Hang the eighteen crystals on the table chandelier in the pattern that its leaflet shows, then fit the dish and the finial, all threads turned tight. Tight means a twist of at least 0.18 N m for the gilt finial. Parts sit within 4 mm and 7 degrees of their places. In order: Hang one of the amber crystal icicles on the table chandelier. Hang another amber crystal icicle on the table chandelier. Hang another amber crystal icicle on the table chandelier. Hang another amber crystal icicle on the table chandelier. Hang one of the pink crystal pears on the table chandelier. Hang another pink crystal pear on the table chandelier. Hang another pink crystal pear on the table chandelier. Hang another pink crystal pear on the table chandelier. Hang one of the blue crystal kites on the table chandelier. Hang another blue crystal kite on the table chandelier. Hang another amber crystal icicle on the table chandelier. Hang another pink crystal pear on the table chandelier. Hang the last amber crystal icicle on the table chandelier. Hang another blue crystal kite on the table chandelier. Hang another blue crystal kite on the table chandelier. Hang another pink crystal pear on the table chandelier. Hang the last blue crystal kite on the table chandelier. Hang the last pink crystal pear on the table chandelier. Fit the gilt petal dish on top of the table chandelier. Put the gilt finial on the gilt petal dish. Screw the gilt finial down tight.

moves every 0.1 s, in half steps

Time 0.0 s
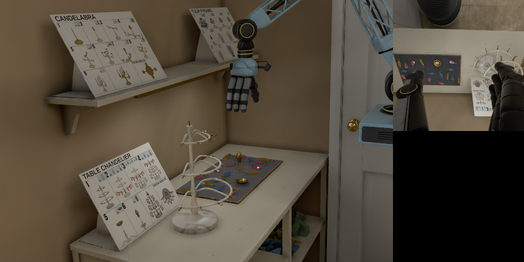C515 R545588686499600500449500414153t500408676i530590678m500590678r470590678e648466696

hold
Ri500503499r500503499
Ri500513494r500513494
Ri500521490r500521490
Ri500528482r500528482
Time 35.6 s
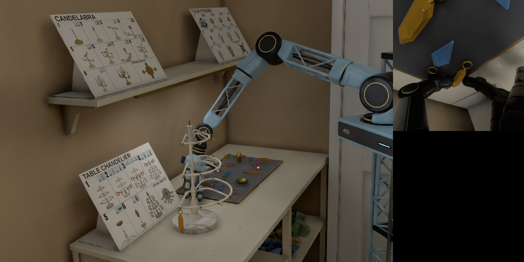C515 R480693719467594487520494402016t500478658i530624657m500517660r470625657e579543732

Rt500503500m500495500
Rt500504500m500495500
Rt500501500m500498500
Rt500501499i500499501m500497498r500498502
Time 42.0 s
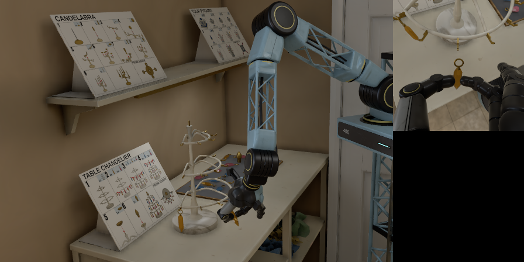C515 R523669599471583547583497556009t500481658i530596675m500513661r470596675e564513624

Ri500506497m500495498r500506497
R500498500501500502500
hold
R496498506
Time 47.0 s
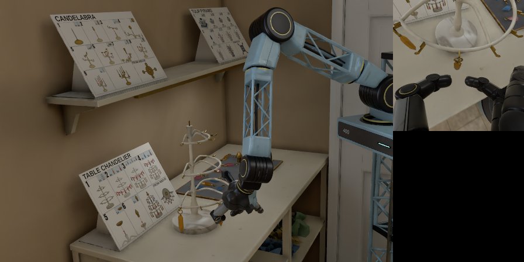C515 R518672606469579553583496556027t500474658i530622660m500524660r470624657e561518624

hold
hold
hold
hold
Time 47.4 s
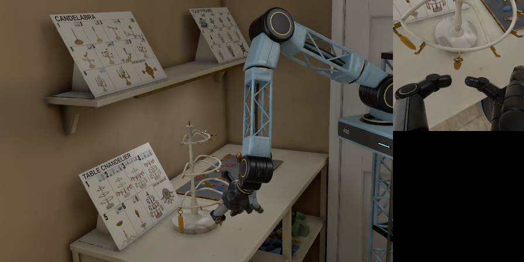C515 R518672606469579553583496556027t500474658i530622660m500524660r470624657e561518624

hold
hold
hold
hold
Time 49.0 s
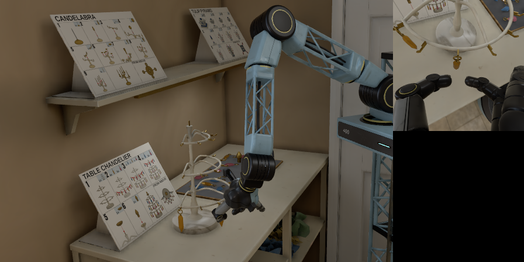C515 R520670605467579551582496558027t500474658i530622660m500524660r470624657e563515624

R553490529493468495500
R565504557491462491500
R572512584489460488500
R574516597489462483500
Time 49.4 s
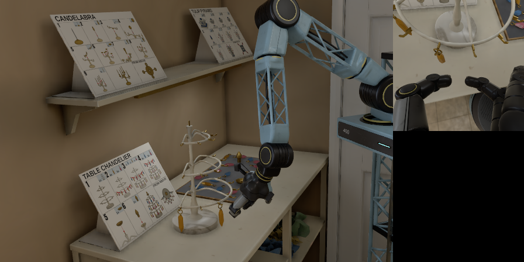C515 R532670614460584538564496577027t500474658i530622660m500524660r470624657e568505632

R570514606488468481500e514468603
R562514612488472481500e512474613
R555514618491474482500e515478618
R550512620491476482500
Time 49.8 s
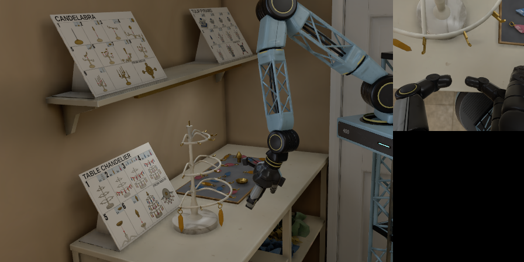C515 R545673636464591523545495589027t500474658i530622660m500524660r470624657e570500654

R545512623493480481500
R538510627493484481500
R533508627494486479500
R529506627495488480500
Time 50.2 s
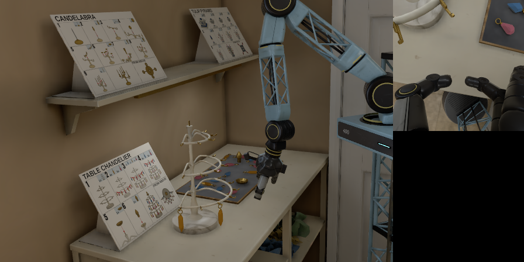C515 R554676662474596515532494594027t500474658i530622660m500524660r470624657e577496675

R522506628495490480500
R519506630495492480500
R514504630495494480500
R510504630497494481500
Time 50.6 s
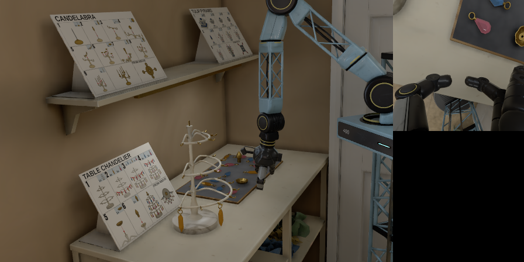C515 R558677688487599509525494597027t500474658i530622660m500524660r470624657e582494685

R506504631497496481500
R503504631496498479500
R501504630498498479500
R497506632498498479500
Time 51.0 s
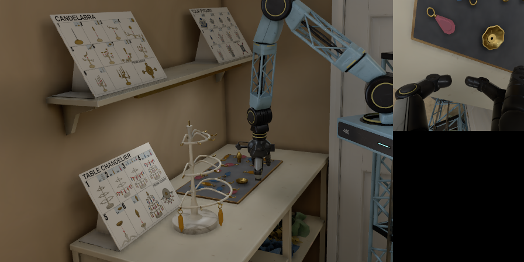C515 R560678715500600505522495597027t500474658i530622660m500524660r470624657e578498683

R496508630498498479500
R496510632498498479500
R497514632500498478500
R498520629499496476500
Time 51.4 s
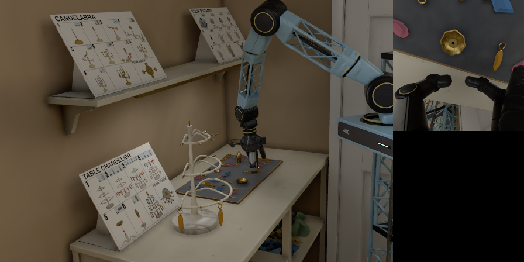C515 R560679742515599503519494598027t500474658i530622660m500524660r470624657e568511685

R502524623497494477500
R503526613498492479500
R507524589500492482500
R507520562500494487500
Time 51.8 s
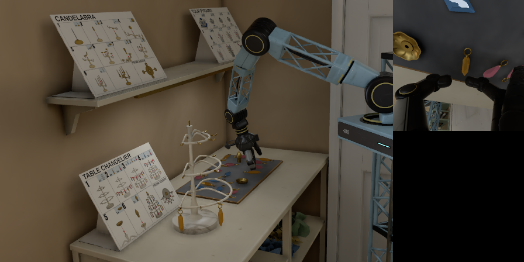C515 R561684765530595502514494599027t500474658i530622660m500524660r470624657e561529694

R505514536500496491500
R504508521
R501504506502498499500
hold
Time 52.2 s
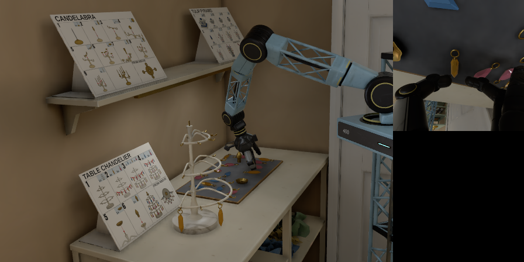C515 R562686771534594502511494599027t500474658i530622660m500524660r470624657e560534696

hold
hold
R495506496
R492512493500498500500
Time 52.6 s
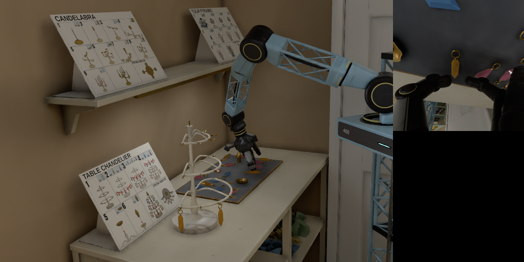C515 R561687770534594502511493599027t500474658i530622660m500524660r470624657e559534696

R491520491
R494522492
R497524495
R499522498
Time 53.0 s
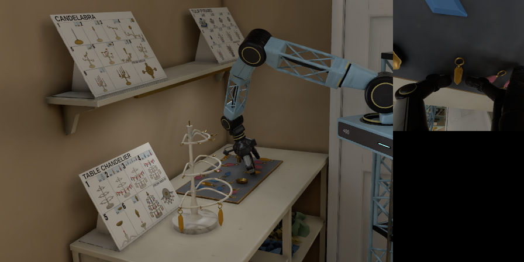C515 R560692769534594503510493599027t500474658i530622660m500524660r470624657e558537696

R500516500
R500510500
hold
Ri500506495
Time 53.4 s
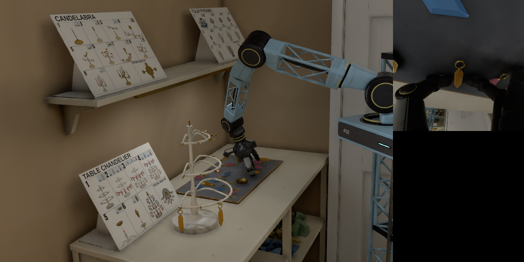C515 R560693769534594503510493599026t500474658i530622659m500524660r470624657e558539696

hold
R500502500i500503497
Rt500501501m500498500
Rt500504501i500499501m500495500
Ri500499501m500495500
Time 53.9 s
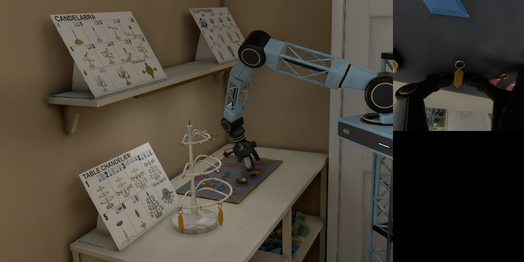C515 R560693769534594502510494599024t500475658i530626656m500522660r470624657e558539696

Rt500504500m500495500
Rt500503500m500495500
Rt500503500m500495500
Rt500503500m500495500
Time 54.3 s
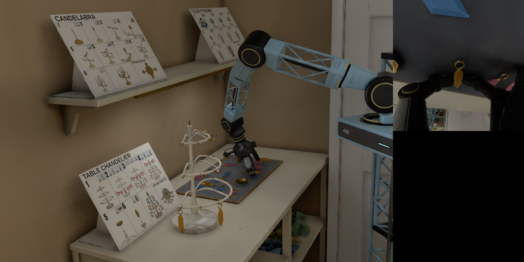C515 R560693769534594502510494599014t500479658i530625657m500516660r470624657e558539696

Rt500504500m500495499
Rt500499500m500499499
Rt500501499i500497503m500496497r500498502
Ri500494505m500495497r500494505
Rt500503499i500493506m500494498r500493506
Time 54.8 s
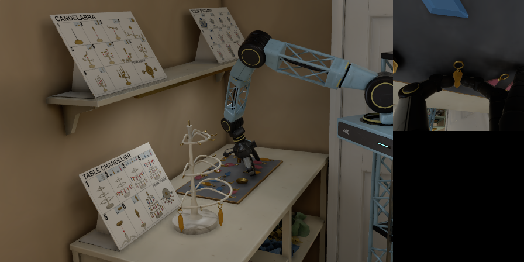C515 R560693769534594503510494599011t500480657i530623659m500514660r470623659e558539696

Rm500495498r500492506
Ri500493505r500492506
Ri500493505r500493505
Ri500493505
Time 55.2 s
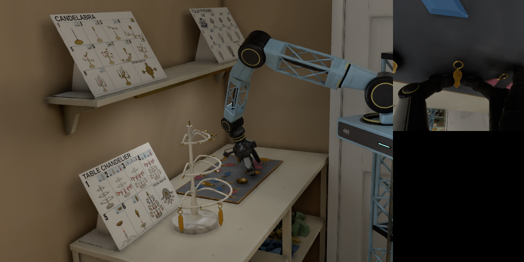C515 R560693769534594503510493599010t500480657i530619661m500513660r470613666e558539696

Ri500492506m500495498
hold
R500494500
R499484498
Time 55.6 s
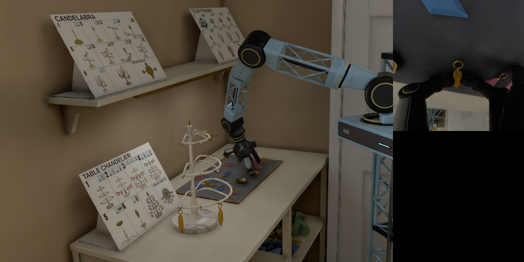C515 R560693769534594504510492599010t500480658i530617663m500513660r470611667e557539696

R501468497497498499500
R501456493
R500454473499500503500t500504499i500497502r500498501
R500458446499500507500t500503499i500495503m500496498r500495503
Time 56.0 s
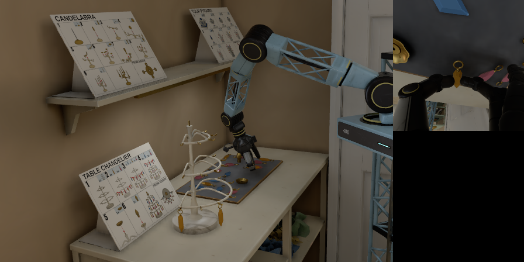C515 R560685767533594503510493599010t500480658i530612667m500513660r470611667e559532693

R499464418500498513500i500494504r500494504
R499468397502496517500i500494503r500495503
R499472384500498518500i500495503r500496503
R501474378500498518500i500496502r500497502
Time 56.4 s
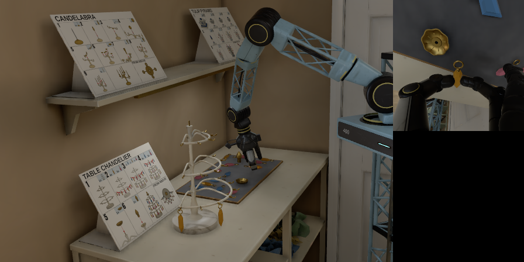C515 R559679747523597505509493599010t500480658i530604671m500513660r470605671e565515683

R501476378500500518500t500503498m500495498r500497502
R500478377500500518500i500497501m500496498
R499480375500500518500i500499501
R499482375500498518500r500499500
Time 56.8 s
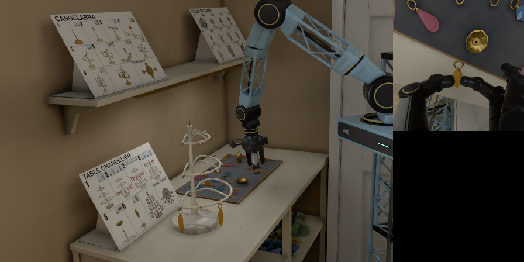C515 R559675722510599506509493599010t500480658i530601673m500513660r470603673e573501674

R500484377498500519500
R497484376498500519500
R494484378498500519500i500498501m500494497r500499500
R493484376500500518500m500495498r500498501
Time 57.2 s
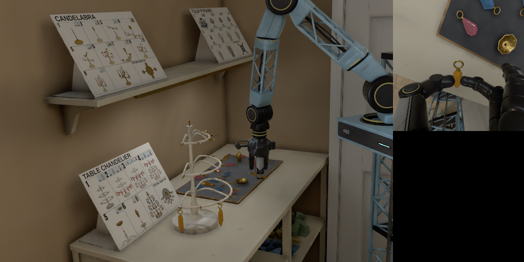C515 R558671696496600506509494599010t500480658i530602673m500513660r470601673e581491670

R491486377500500518500r500499501
R487486377498500519500
R481488379498500519500
R478488381498498519500t500504498i500498501m500494497r500498501
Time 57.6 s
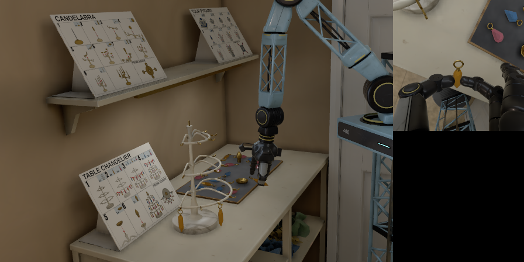C515 R555668671484598507510494599010t500480658i530601674m500513660r470601674e585486669

R474492383499496521500i500497501m500493497r500497501e490506494
R471492394499494521500t500505498i500496502m500492496r500496502
R473496415497494517500t500506497i500496502m500491495r500496502
R476496440498496514500t500505497m500493496
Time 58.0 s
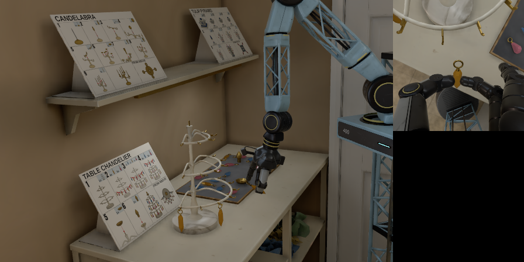C515 R549667649471595507507495600010t500480658i530597675m500513660r470597675e583488665

R485498465498496510500t500506497i500498501m500492495
R493500481t500504498i500498501m500494497r500498500
Rt500503499i500501499m500496498r500501499
R499500498499500503500i500504498r500504498
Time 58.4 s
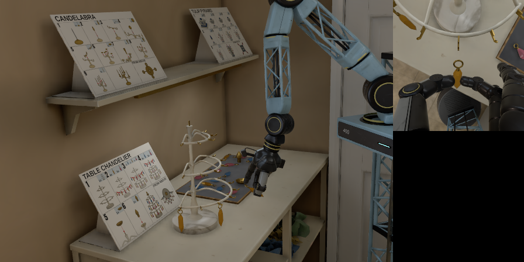C515 R547667644467594506506496600010t500480658i530595676m500513660r470594676e581489665

Ri500506497r500506497
Rr500505498
R497500499
R487502500i500502499r500503499
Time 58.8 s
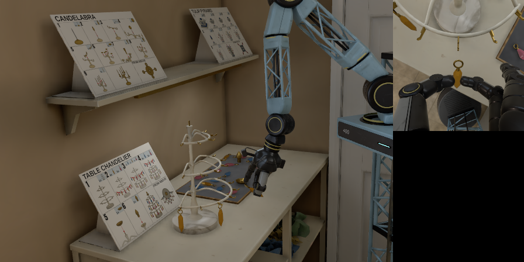C515 R547667644466594506506496600010t500480658i530600674m500513660r470601673e581489666

R474502502501498502500
R472504503500498504500
R479506502501500506500
R483508502501500506500
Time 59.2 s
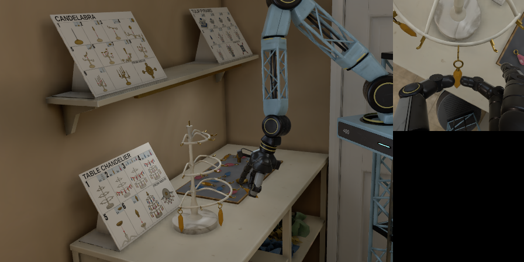C515 R542667645463593506505496600010t500480658i530601673m500513660r470603673e580491666

R486510498499500507500
R489512501499500507500
R494514501499502507500t500503498
R496514500499502507500
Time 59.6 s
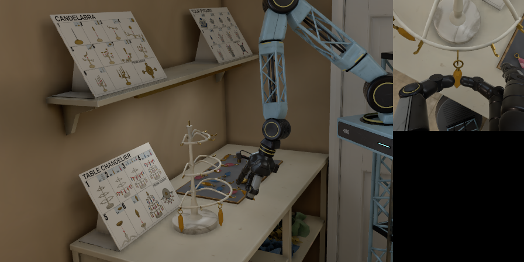C515 R539670645459591506506496600010t500480658i530601673m500513660r470603673e576495670

R495510498499502507500
R496506500i500501499
R497504499
R497502499498500501500
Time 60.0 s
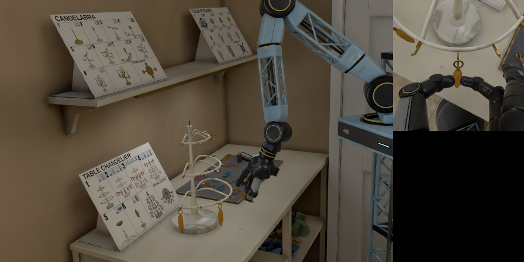C515 R538672645457590506507497600010t500480658i530602673m500513660r470603673e574498672

hold
hold
hold
Rt500502499m500497499
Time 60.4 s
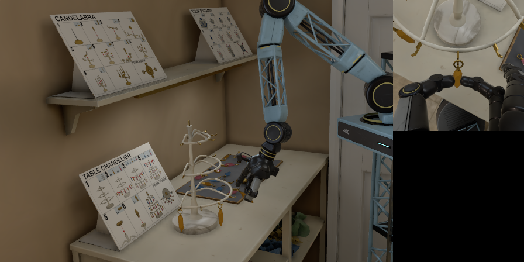C515 R538672644456590505507498600010t500480658i530602672m500513660r470603673e574498673

Rt500501500m500499500
Rt500499500m500501500
hold
Rt500499500
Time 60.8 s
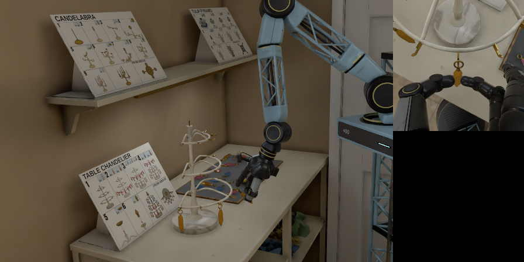C515 R538672644456590505507498600011t500480658i530602672m500514661r470603673e574498673

Rt500497500i500505497m500504500r500505497
Rt500494500i500513492m500508500r500513491
Rt500493500i500517489m500509500r500516489
Rt500496500i500516489r500515489
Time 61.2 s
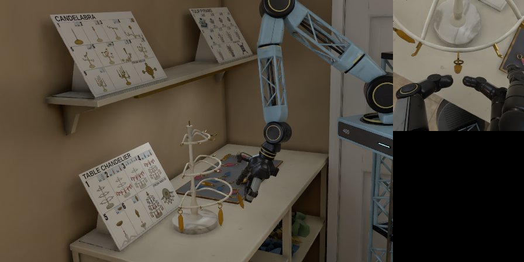C515 R538672644456590505507498600022t500475658i530613666m500520661r470612666e574498673

Rt500499500i500510492r500510492
Ri500506495r500507495
hold
Ri500502498r500503498
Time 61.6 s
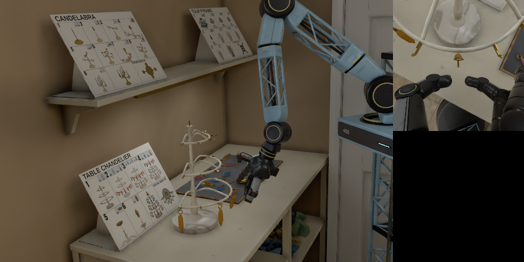C515 R538672644456590505507498600026t500474658i530623658m500524661r470624658e574498673

Ri500501499
hold
hold
hold
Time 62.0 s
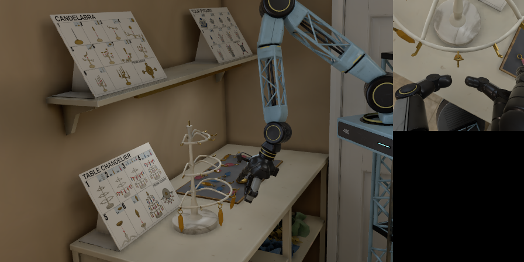C515 R538672644456590505507498600026t500474658i530624657m500524661r470625657e574498673

hold
hold
hold
hold
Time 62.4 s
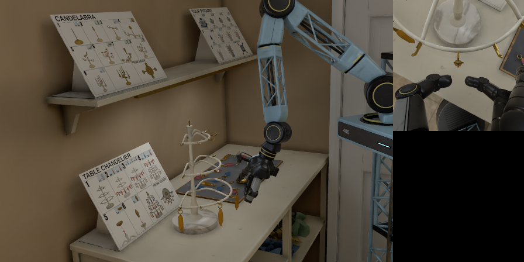C515 R538672644456590505507498600026t500474658i530624657m500524661r470625657e574498673

hold
hold
hold
hold
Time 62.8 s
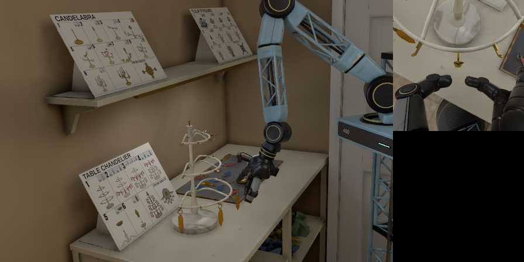C515 R538672644456590505507498600026t500474658i530624657m500524661r470625657e574498673

hold
hold
hold
hold
